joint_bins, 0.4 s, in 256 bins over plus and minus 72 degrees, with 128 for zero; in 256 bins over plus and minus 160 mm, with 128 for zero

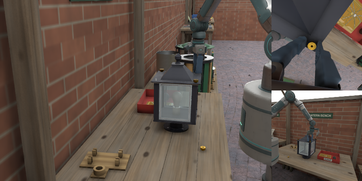R joints 43 37 103 1 40 113, 430 -376 304, 1 1 -100, 40 -92 0, 32. Torso joints 327. Base. Camera 169 1271 684, 34 -90 -29, -94 -35 -1

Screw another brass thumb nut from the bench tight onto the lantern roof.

126 128 128 128 128 42 92 128 128 128 128
